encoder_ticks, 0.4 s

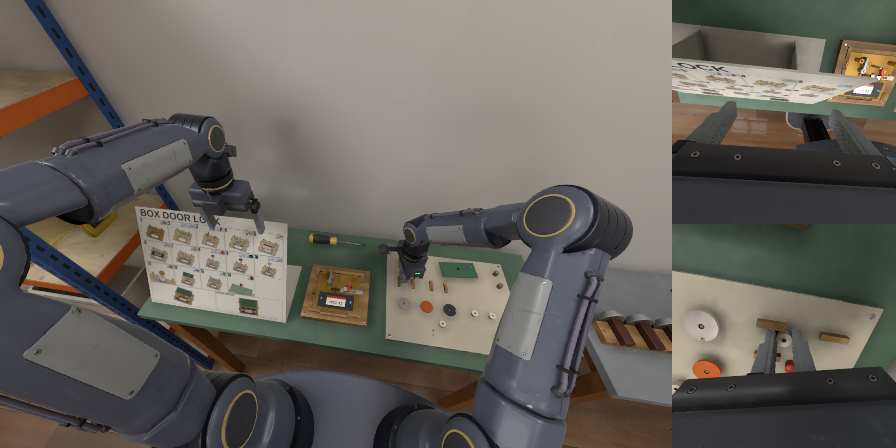R joints -1 50 7 96 -38 43 -68, 491 -143 884, -1 0 -100, 97 25 -1, 17. L joints 1 6 0 96 -21 78 3, 404 299 1152, 0 0 -100, 0 -100 0, 110. Torso joints 576. Base. Camera 51 12 1589, 66 10 -74, 14 -99 0
2031,2614,2125,3143,1613,2543,1272,17,2060,2120,2049,3145,1815,2932,2087,110,576,0,0,2048

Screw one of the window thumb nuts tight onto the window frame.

2030,2601,2130,3145,1618,2554,1269,9,2060,2120,2049,3145,1815,2932,2087,110,576,0,0,2048
